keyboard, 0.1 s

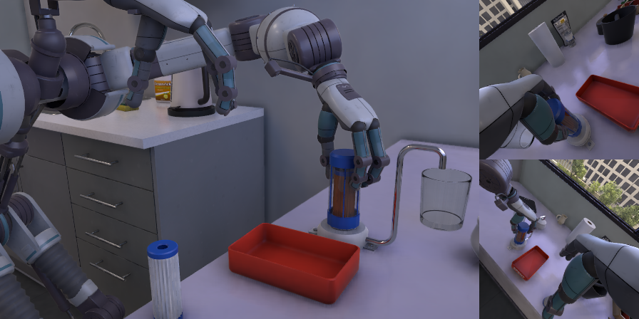R -86 77 581, 0 100 0, 94 0 -34, 119, tips 21 -14 152, 30 130 154, 6 130 155. L 183 238 710, -1 100 -1, -53 0 85, 44, tips 21 -23 153, 30 -89 155, 5 -87 154. Camera 367, -1 28 96, 100 2 0

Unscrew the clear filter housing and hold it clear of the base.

L> q9 x15
